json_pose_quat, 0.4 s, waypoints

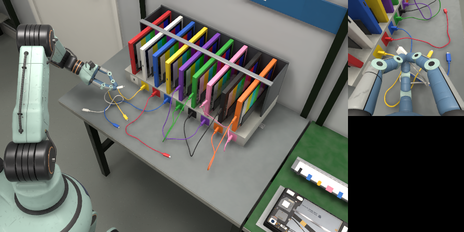R 463 179 110, 33 -84 -43, -79 0 -61, 0, tips 0 -7 147, 8 3 148, -8 4 148. Base. Camera -179 -655 1205, 48 38 -79, 61 -79 -1
{"arm": {"position": [0.463, 0.179, 0.110], "rotation": [0.120, 0.479, -0.698, 0.519], "gripper": 0.000, "thumb": [0.000, -0.007, 0.147], "index": [0.008, 0.003, 0.148], "middle": [-0.008, 0.004, 0.148]}, "base": [0.000, 0.000, 0.000]}

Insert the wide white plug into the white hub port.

{"arm": {"position": [0.487, 0.192, 0.096], "rotation": [0.172, 0.619, -0.525, 0.558], "thumb": [0.000, 0.000, 0.144], "index": [-0.003, -0.001, 0.142], "middle": [0.002, -0.001, 0.143]}}
